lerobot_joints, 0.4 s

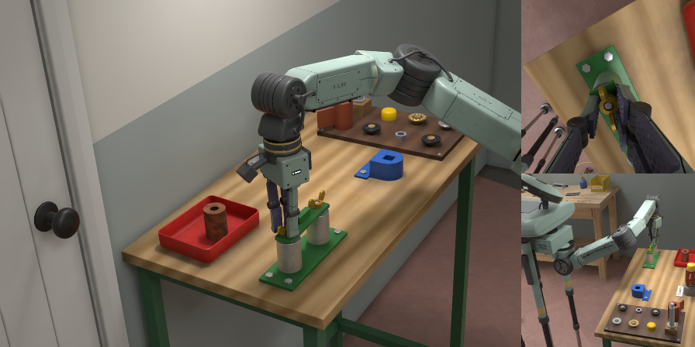R joints -4 115 -82 82 -65 100 20, 580 408 104, -1 0 -100, 94 -35 -1, 19. Torso joints 555. Base. Camera -223 1352 867, 59 -65 -47, -76 -64 -7
{"j1.pos": -3.7, "j2.pos": 115.1, "j3.pos": -82.3, "j4.pos": 81.9, "j5.pos": -65.2, "j6.pos": 100.2, "j7.pos": 20.0, "grip.pos": 16, "t1.pos": 554.9, "forward.pos": 0.0, "left.pos": 0.0, "turn_left.pos": 0.0}

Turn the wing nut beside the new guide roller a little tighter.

{"j1.pos": -3.7, "j2.pos": 115.2, "j3.pos": -82.3, "j4.pos": 81.8, "j5.pos": -65.2, "j6.pos": 100.3, "j7.pos": 20.0, "grip.pos": 24, "t1.pos": 555.0, "forward.pos": 0.0, "left.pos": 0.0, "turn_left.pos": 0.0}
